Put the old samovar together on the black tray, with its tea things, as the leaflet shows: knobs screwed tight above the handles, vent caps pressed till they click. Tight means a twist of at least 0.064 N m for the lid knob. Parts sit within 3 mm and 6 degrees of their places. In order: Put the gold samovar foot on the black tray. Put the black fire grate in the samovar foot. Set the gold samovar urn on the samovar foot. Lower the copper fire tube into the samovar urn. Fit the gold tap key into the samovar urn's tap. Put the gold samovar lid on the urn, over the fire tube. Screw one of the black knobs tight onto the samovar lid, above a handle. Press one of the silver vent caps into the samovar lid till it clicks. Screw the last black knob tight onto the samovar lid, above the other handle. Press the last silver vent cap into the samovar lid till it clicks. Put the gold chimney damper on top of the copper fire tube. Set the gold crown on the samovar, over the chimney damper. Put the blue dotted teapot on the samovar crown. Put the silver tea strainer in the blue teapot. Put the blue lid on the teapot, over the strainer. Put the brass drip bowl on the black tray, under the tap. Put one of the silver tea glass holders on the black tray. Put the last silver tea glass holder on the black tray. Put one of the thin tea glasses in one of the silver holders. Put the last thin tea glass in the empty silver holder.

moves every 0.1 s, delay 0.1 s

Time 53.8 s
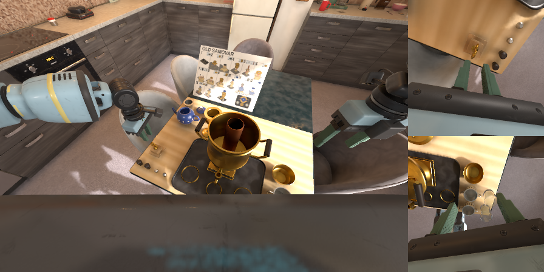C554 R587577300500600500600500500075e643533247 L440618333499600500473500404023e383540287 E500554

R513508496500499499500 L499512500501506500500
hold
R500500500 L500500500500500500500
hold
L500501500
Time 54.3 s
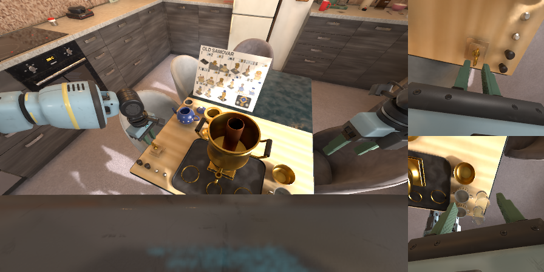C554 R594581298500600500600500502075e645536241 L440625334499600501461500408023e384543288 E500554

L501507500500500499500
L501513501499500498500
L500514501
L500511500
L500506499
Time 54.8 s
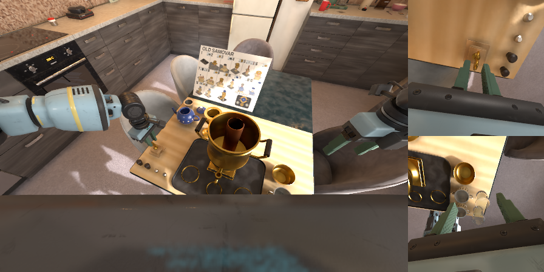C554 R594581298500600500600500502075e645536241 L441629334501600499461500408023e385546288 E500554

hold
hold
L500500500500500500477
hold
hold
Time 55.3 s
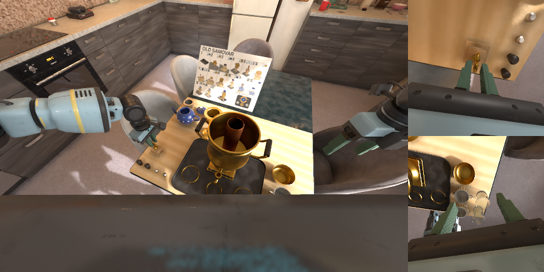C554 R594581298500600500600500502075e645536241 L441631334501600500461500408010e385546288 E500554

hold
hold
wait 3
L500488500
L501475500
L506465495e496480498
